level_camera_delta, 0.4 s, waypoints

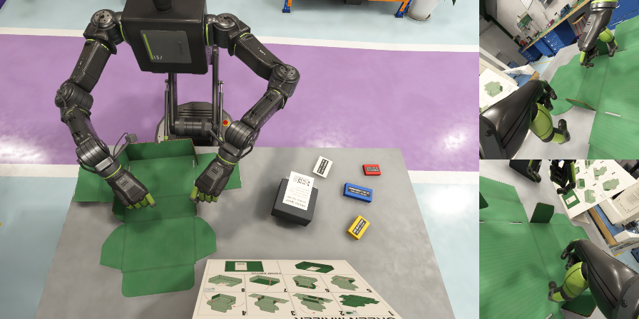R -294 820 288, 2 100 -1, 74 -3 -67, 33, tips 16 13 117, 16 78 110, 6 44 74, -10 40 66, -22 39 59. L -90 763 281, -12 98 -16, 61 20 77, 29, tips 16 -16 107, 16 -77 108, 6 -43 74, -10 -40 66, -22 -39 60. Base. Camera 1657, 1 89 46, 100 -2 0

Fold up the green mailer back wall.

R518445580493532494483t500512489i501490497m500500500r500500500l500500500 L557518573496500504499t500500500i500500500m500500500r500500501l500501500 B500500500
